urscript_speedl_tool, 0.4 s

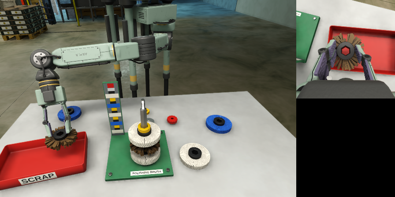R -324 432 483, 17 84 -52, -95 0 -32, 47. Base. Camera 563, -1 54 84, 100 3 0

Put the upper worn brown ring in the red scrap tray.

speedl(in_tool([-0.042, -0.003, 0.059, 0.00, 0.00, 0.00]), a=5)
rq_move(175)
set_base([0.000, 0.000, 0.000])
